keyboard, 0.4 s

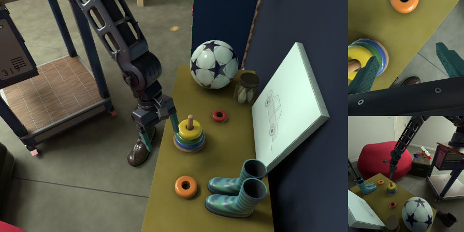R -38 585 425, 21 95 -24, -75 0 -66, 94. Camera 1187, -1 75 66, 100 1 0

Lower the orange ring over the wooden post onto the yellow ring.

> d40 f45 s63
